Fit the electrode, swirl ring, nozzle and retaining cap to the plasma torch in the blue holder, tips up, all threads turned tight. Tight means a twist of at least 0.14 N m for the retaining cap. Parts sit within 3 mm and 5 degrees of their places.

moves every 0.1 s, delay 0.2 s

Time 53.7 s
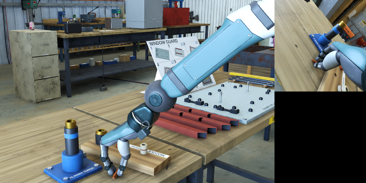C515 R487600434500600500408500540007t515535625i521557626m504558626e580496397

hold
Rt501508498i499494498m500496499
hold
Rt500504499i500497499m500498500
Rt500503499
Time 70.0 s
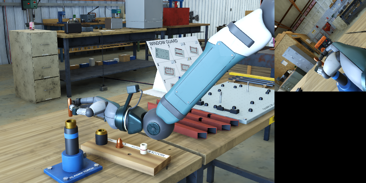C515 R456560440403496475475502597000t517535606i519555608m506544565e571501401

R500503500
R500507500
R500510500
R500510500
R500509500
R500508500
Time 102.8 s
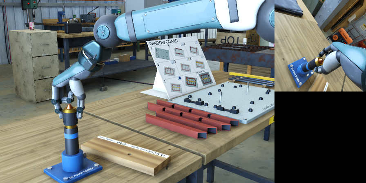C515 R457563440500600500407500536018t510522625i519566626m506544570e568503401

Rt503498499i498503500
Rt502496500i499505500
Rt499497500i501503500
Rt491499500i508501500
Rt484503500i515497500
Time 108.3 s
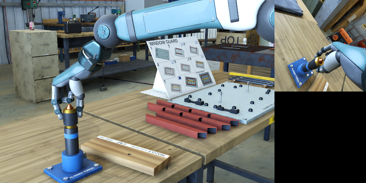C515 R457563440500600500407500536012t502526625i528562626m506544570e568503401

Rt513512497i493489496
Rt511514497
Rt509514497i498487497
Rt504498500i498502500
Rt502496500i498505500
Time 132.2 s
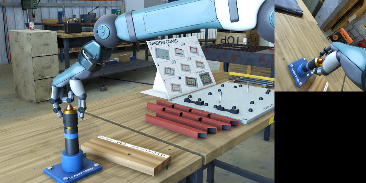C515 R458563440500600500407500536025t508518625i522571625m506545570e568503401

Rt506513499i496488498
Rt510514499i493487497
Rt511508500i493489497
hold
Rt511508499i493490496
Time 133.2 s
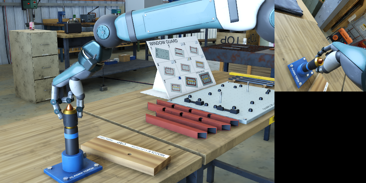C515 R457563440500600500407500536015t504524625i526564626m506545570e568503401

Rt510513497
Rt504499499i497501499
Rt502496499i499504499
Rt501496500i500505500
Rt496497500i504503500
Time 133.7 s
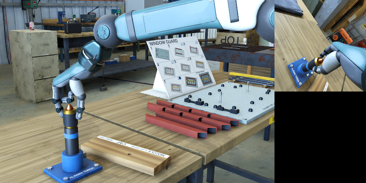C515 R458564440500600500407500536021t514520625i515568625m506545570e568503401

Rt489501500i510499500
Rt484505500i515495500
Rt485508500i514493500
Rt493509500i507492500
Rt502511500i498490499
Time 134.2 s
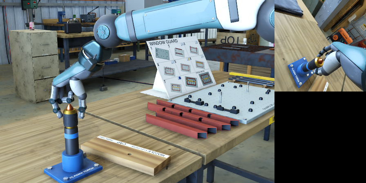C515 R458563440500600500407500536021t502520625i528568625m506545570e568503401

Rt508514499i493487497
Rt511509500i493489497
hold
Rt511508499i494490496
Rt511508499i493490496
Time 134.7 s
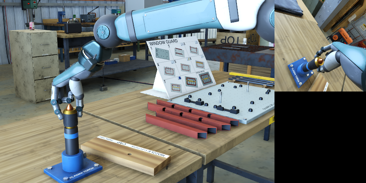C515 R458563440500600500407500536009t499528625i531561625m506545570e568503401

Rt512509498i492490496
Rt513510498i492490496
Rt513511497i493490496
Rt512512497i493489496
Rt511513497i495488496
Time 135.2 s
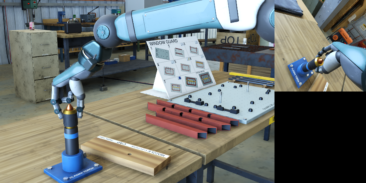C515 R457563440500600500407500536017t507523625i523565626m506545570e568503401

Rt504500500i495501500
Rt502498500i498503500
Rt501496500i500505500
Rt498497499i502503499
Rt492499500i508501500
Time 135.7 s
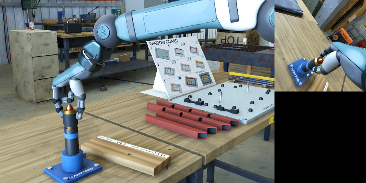C515 R458563440500600500407500536022t514520625i515569625m506545570e568503401

Rt486503500i514497500
Rt484507500i515493500
Rt489508500i510492500
Rt498510500i501491499
Rt507513499i495488497
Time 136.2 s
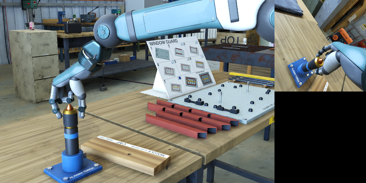C515 R458563440500600500407500536021t501520625i529568625m506545570e568503401

Rt510514499i493487497
Rt511508500i494490497
Rt511507500i494490497
Rt512507499i493490496
Rt512508498i492491496
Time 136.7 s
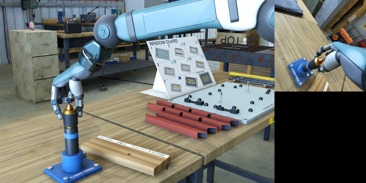C515 R458563440500600500407500536009t500528625i531561625m506545570e568503401

Rt513509498i492491496
Rt513510498i492490496
Rt512512497i493489496
Rt511513497i494488496
Rt509514497
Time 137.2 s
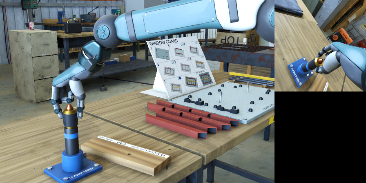C515 R457564440500600500407500536017t507523625i523565625m506545570e568503401

Rt504499500i498502500
Rt502496499i500505500
Rt500496499
Rt495498500i506502500
Rt488501500i512499500
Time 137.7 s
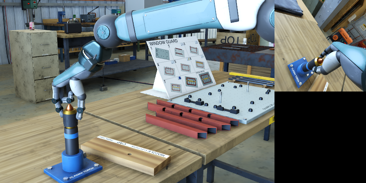C515 R458563440500600500407500536023t515519624i515570625m506545570e568503401

Rt484506500i516495500
Rt486508500i513493500
Rt494509500i505491499
Rt504512500i497488498
Rt509514499i492486497
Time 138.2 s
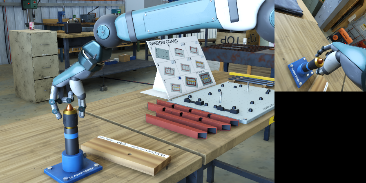C515 R458563440500600500407500536017t497523625i533565625m506545570e568503401

Rt511509500i493489497
Ri493490497
Rt511508499i493490496
Rt512509499i493491496
Rt512509498i492491496
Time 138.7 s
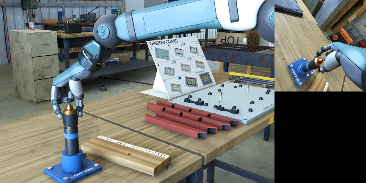C515 R457563440500600500407500536011t500527625i530561625m506545570e568503401

Rt513510498i492490496
Rt513511497i493489496
Rt512513497i494488496
Rt510514497
Rt504500500i496501500
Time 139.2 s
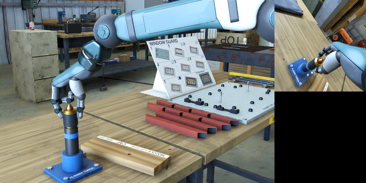C515 R457563440500600500407500536018t508522625i521566626m506545570e568503401

Rt502497500i499503500
Rt501496500i499504500
Rt498497499i503503499
Rt491500500i510500500
Rt485504500i515496500
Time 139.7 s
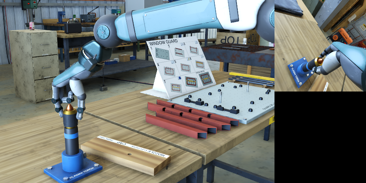C515 R458563440500600500407500536024t515518625i515570625m506545570e568503401

Rt484507500i515493500
Rt491508499i508492499
Rt500511500i500490499
Rt508513499i494488497
Rt509513499i492487497
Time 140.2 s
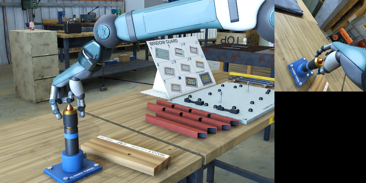C515 R458563440500600500407500536016t497523625i533564625m506545570e568503401

Rt511508500i493490497
Rt511507500
Rt512507499i493490496
Rt513509498i493490496
Rt514509498i492490496
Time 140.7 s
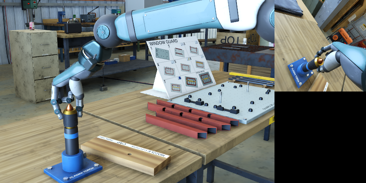C515 R457563440500600500407500536011t500527625i530562625m506545570e568503401

Rt513510498i492490496
Rt513512497i493489496
Rt511513497i495488496
Ri497487496
Rt502498500i497502500
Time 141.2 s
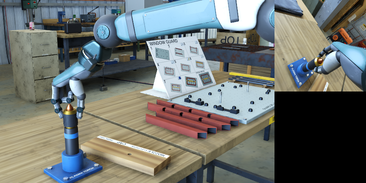C515 R458563440500600500407500536018t512522625i518566625m506545570e568503401

Rt500495500i499505500
Rt499496500i502504500
Rt493498500i507502500
Rt487502500i513498500
Rt483506500i515494500
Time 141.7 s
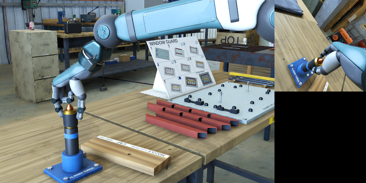C515 R458563440500600500407500536024t515518625i515570625m506545570e568503401

Rt488508499i511492499
Rt497510500i504491499
Rt505513500i496489498
Rt510514499i493487497
Rt511509499i493490497
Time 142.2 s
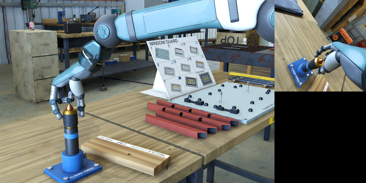C515 R458563440500600500407500536014t497525625i533563625m506545570e568503401

hold
Rt511508499i493490496
Rt512509499i493491496
Rt512509498i492491496
Rt513510497i492490496
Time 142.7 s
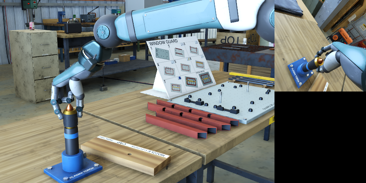C515 R457563440500600500407500536012t501527625i529562625m506545570e568503401

Rt513511497i493489496
Ri495488496
Rt510514497i497488496
Rt503499500i497501500
Rt501497500i498504500
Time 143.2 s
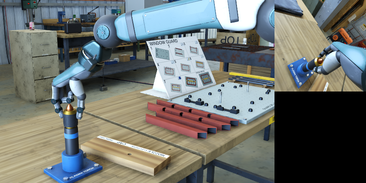C515 R457564440500600500407500536019t513521625i517566625m506545570e568503401

Rt500496500i500505500
Rt496497500i504503500
Rt490500500i511500500
Rt484505500i515495500
Rt485508500i514493500
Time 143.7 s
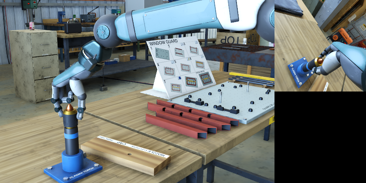C515 R458563440500600500407500536025t514518625i516571625m506545570e568503401

Rt493509499i507492499
Rt503512499i499489498
Rt509514499i493487497
Rt511509500i493489497
hold
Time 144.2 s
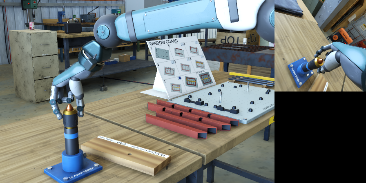C515 R458563440500600500407500536009t499528624i532561624m506545570e568503401

Rt511508500i493490497
Rt511508499i492491497
Rt512509498i492491496
Rt513509497i493490496
Rt513511497i493489496
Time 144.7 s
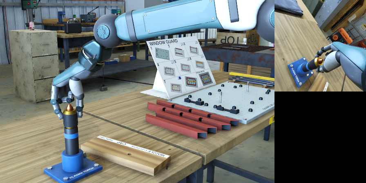C515 R457563440500600500407500536013t503525625i527563626m506545570e568503401

Rt513512497i493489496
Rt513513497
Rt508499500i495501500
Rt507497500i497503500
Rt506496500i498505500
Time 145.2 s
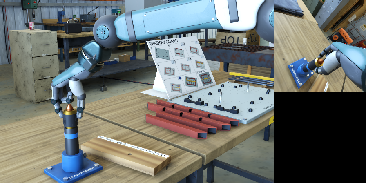C515 R457564439500600500407500536018t508522624i517566625m506545570e568503400

Rt501497500i502504500
Rt493499500i508501500
Rt486503500i514497500
Rt484507500i516493500
Rt489508500i510492499
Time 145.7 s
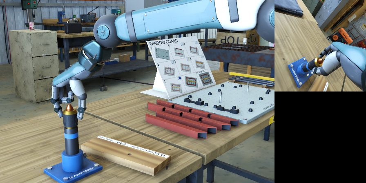C515 R458563440500600500407500536025t510517624i520571625m506545570e568503401

Rt498510500i501491499
Rt506513500i494488498
Rt510514499i493487497
Rt511508500i494489497
Ri494490496
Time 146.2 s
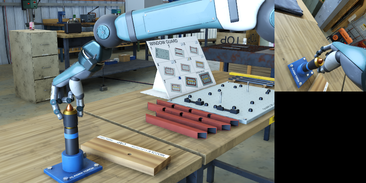C515 R457563440500600500407500536009t499528625i531561625m506545570e568503401

Rt512507499i493490496
Rt513508499i492491496
Rt515508498i492491496
Rt516509498i492491496
Rt517509498i492490496
Rt518511498
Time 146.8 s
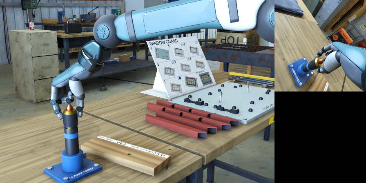C515 R457564439500600500407500536013t500526623i525563625m506545570e568503400

hold
Rt512497501i496503500
Rt512494501i497506500
Rt509495501
Rt498498500i505502500
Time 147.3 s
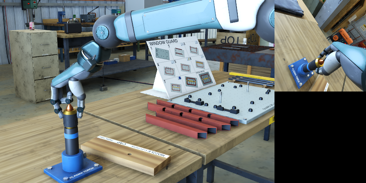C515 R457564439500600500406500535020t509521624i516567625m506545570e568503400

Rt489501500i512499500
Rt484506500i516495500
Rt486507500i513493500
Rt494509500i505491499
Rt504512500i497489498
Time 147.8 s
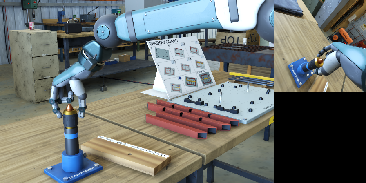C515 R458563440500600500407500536021t501520625i530568625m506545570e568503401

Rt509514499i492487497
Rt511509500
Rt511508500
Ri494490496
Rt513508499i493491496
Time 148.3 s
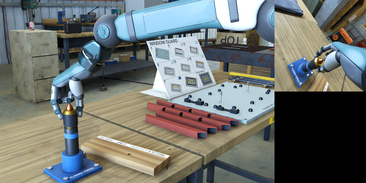C515 R457563440500600500407500536010t499528625i530561625m506545570e568503401

Rt514508498i492491496
Rt516508498i491491496
Rt517509498i492490496
Rt518509499i493490497
hold
Rt516510499
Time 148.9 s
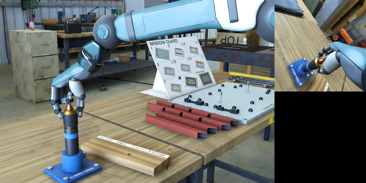C515 R457564439500600500407500536014t500526623i520564625m506545570e568503400

Rt514503500i499495498
Rt514494502i499504500
Rt514492502i499506500
Ri499505500
hold
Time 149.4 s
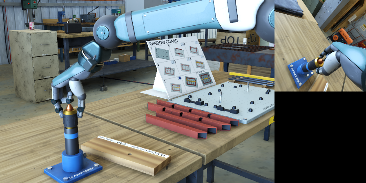C515 R457564440500600500407500536019t506522624i516567625m506545570e568503401

hold
hold
Rt500501500
Rt500502500i500502501m500499504
hold
Rt500498500i500505500m500499504
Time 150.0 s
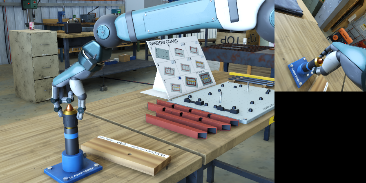C515 R458563440500600500407500536025t515518625i515572625m506544571e568503401

hold
hold
hold
R500499500t500497500i500503500
R500492500t500485500i500514500
R500483500i500514500
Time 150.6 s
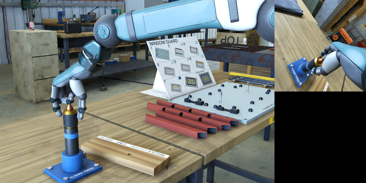C515 R458563440500600500407500536029t515516625i515577625m506543574e568503401

R502471499
R505462498
R513460495
R522464492
R525473492
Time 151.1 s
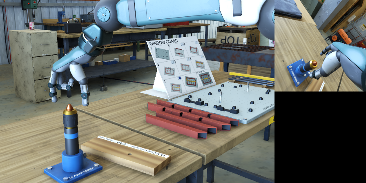C515 R459549439500600500407500536051t515502625i515592625m506543574e571501399

R522483493
R513492495
R505497498
hold
hold
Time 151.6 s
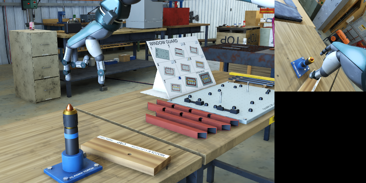C515 R469539435500600500407500536051t515501625i515592625m506543574e580495396

hold
hold
hold
hold
hold
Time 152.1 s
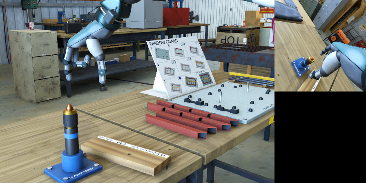C515 R469539435500600500407500536051t515501625i515592625m506543574e580495396

hold
hold
hold
hold
hold
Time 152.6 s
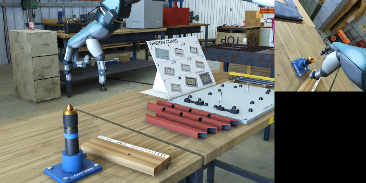C515 R469539435500600500407500536051t515501625i515592625m506543574e580496396

done
